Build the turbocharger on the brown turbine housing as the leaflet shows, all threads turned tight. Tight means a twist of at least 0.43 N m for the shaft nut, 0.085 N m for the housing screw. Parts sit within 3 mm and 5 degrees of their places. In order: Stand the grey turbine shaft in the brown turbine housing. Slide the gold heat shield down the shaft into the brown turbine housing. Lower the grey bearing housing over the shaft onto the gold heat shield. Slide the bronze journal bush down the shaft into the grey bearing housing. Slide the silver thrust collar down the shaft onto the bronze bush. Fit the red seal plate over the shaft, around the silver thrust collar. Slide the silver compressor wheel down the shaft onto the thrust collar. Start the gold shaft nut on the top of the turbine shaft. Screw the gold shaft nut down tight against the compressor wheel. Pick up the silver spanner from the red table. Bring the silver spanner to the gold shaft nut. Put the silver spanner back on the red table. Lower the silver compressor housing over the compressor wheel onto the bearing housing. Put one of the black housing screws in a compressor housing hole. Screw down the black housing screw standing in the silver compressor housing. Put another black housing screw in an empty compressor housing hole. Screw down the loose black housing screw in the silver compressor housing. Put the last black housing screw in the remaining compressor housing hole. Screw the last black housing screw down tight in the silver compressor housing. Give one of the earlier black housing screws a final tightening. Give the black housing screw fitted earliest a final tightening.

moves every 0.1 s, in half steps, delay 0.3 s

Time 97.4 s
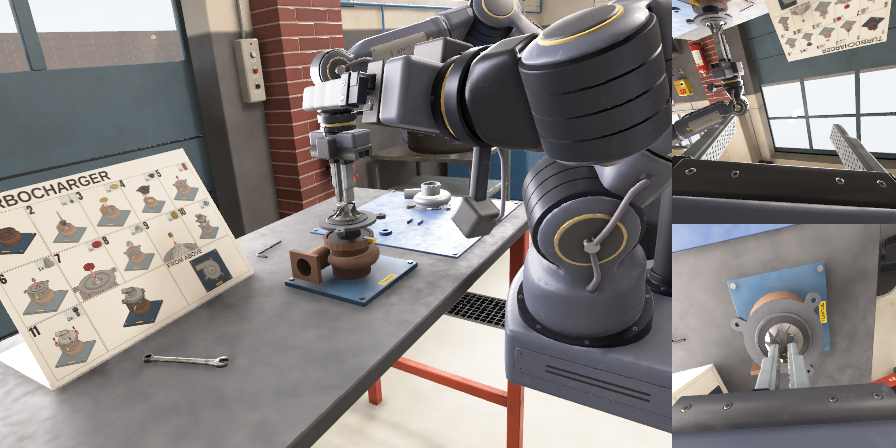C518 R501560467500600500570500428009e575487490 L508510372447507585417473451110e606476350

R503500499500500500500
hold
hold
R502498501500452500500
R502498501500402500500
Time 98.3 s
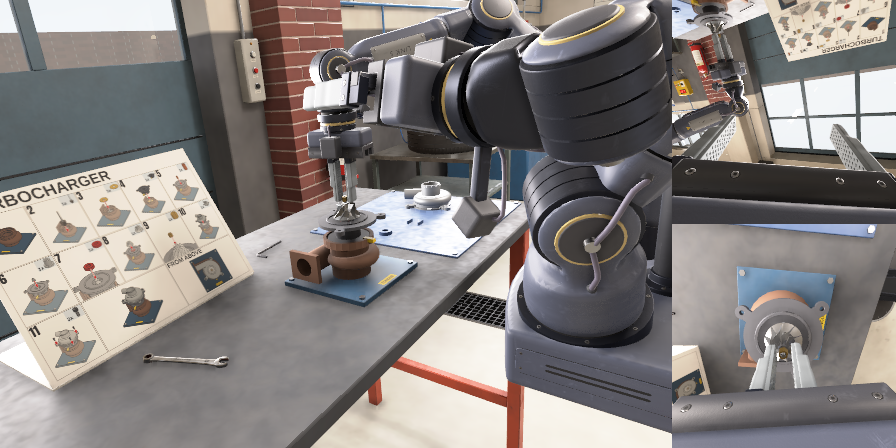C518 R501560467500600500596500473017e574489493 L508510372447507585417473451110e606476350

R502498501500376500500
R502500501502376501500
R504500502500376500500
R504498502499378502500
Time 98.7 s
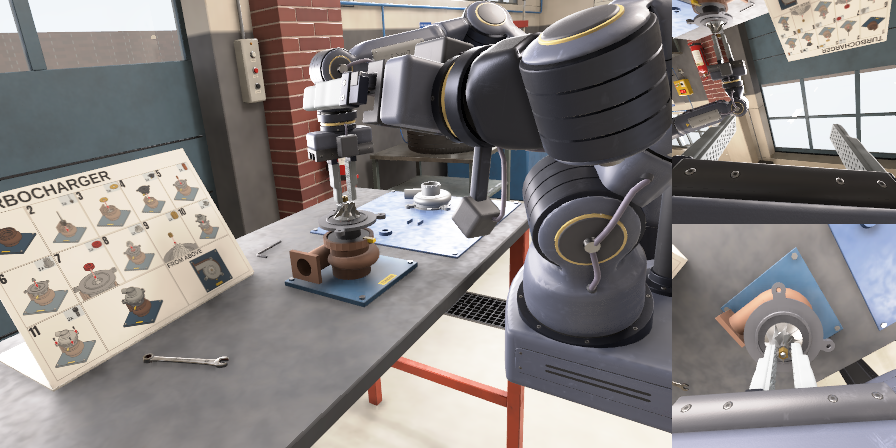C518 R501560467500600500582500557017e572493497 L508510372447507585417473451110e606476350

R502498501500378500500
R503498499500376500500
R503500499500374500500
R504500502499374502500
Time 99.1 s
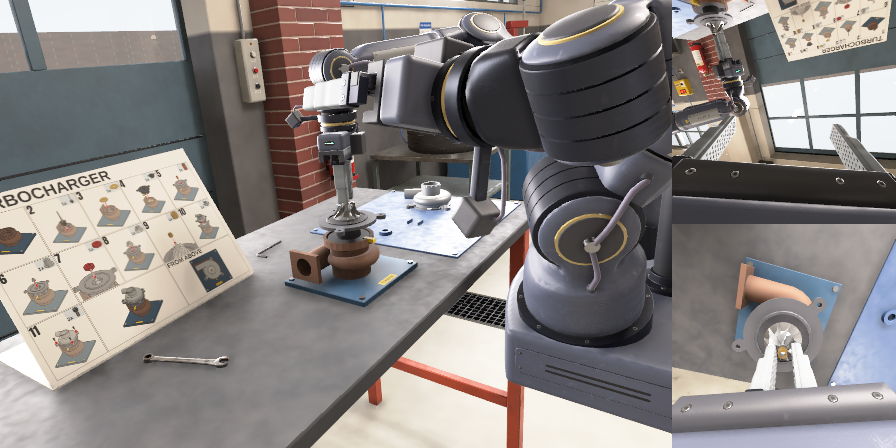C518 R501560467500600500510500599017e571497501 L508510372447507585417473451110e606476350

R502498501500376500500
R502498501500374500500
R503500499500374500500
R504500502500376500500
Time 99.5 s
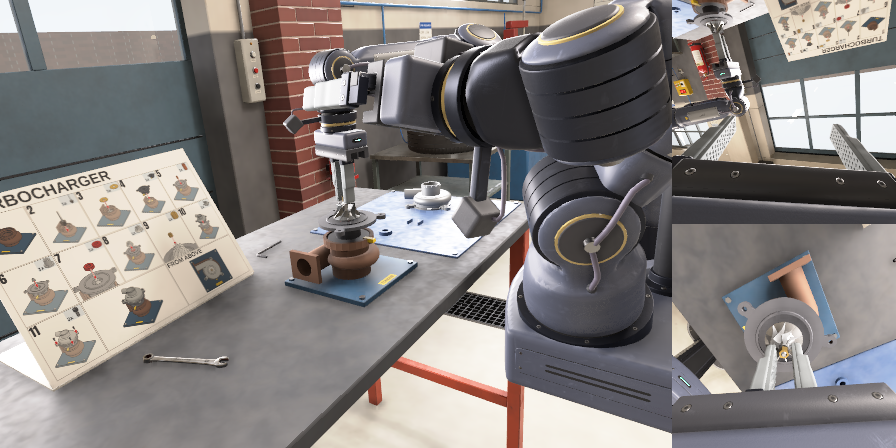C518 R501560467500600500430500572017e570502504 L508510372447507585417473451110e606476350

R503498499500376500500
R503498499500376500500
R503498499500374500500
R502500501500376500500
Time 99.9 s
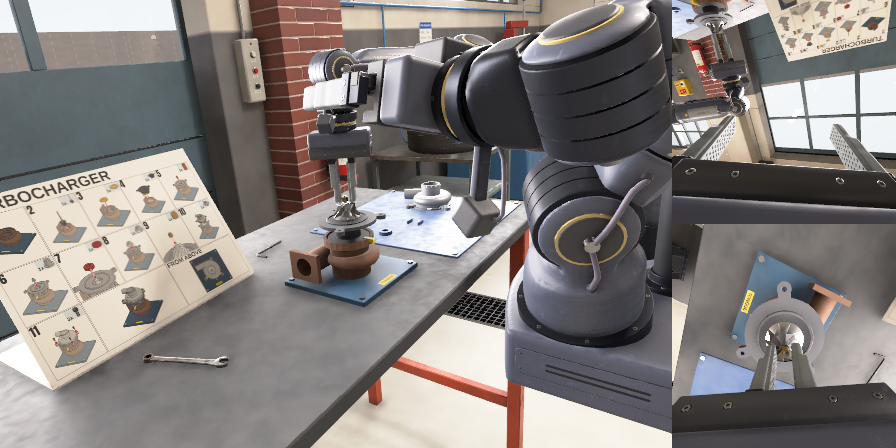C518 R501560467500600500400500493017e569506506 L508510372447507585417473451110e606476350

R502498501500378500500
R504498502500384500483e492524508
R504498502500426500500
R502500501500466500500
